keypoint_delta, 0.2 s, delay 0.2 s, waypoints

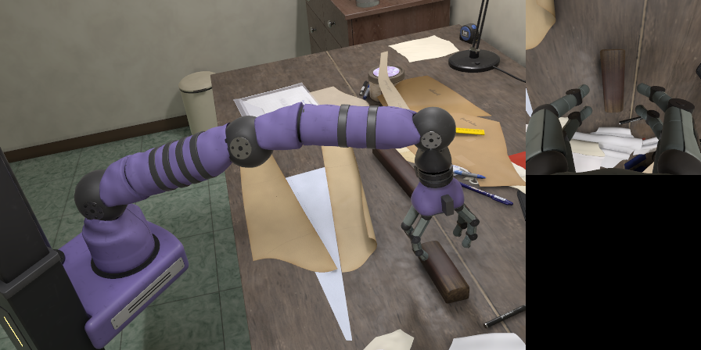R 236 726 776, 8 100 -3, 98 -7 17, 68, tips 18 -42 147, 18 42 147, -18 42 147, -18 -42 147. Camera 822, -9 55 83, 99 15 0

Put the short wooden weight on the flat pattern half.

R502508500496500498504500502i500500500m500500500r500500500
